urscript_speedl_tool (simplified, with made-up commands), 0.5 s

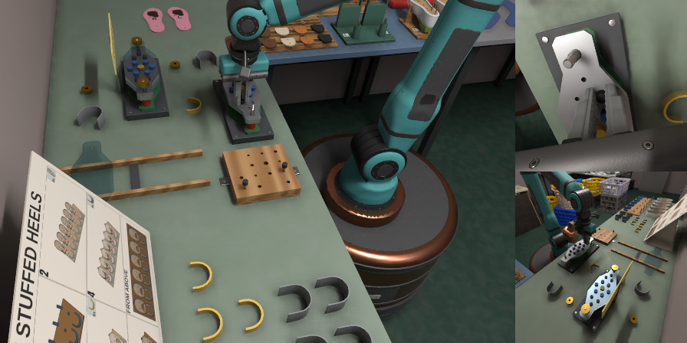R 7 671 892, 0 100 0, -96 0 -26, 11. Camera 1512, 5 72 69, 100 -7 0

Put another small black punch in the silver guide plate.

speedl(in_tool([0.003, 0.000, -0.019, 0.00, 0.00, 0.00]), a=5)
rq_move(195)
